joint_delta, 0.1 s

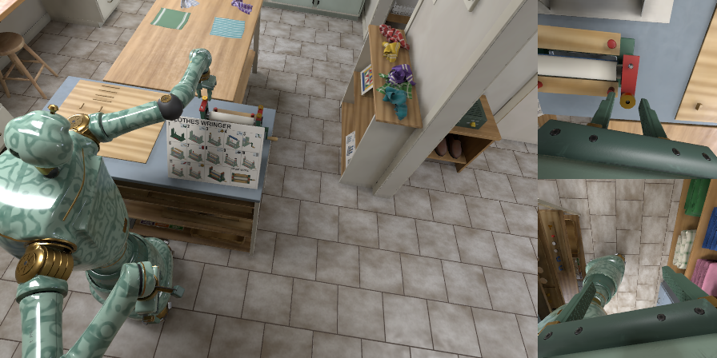R joints 122 76 -92 128 157 -132 102, 341 -332 273, 0 0 -100, 0 -100 0, 110. L joints 106 6 91 67 -63 -111 -150, 474 575 209, -1 1 -100, -93 38 1, 40. Torso joints 338. Base. Camera 561 -538 1219, 14 53 -84, 99 -12 9

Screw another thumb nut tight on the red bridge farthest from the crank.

L510500516498474518760500 B500500500
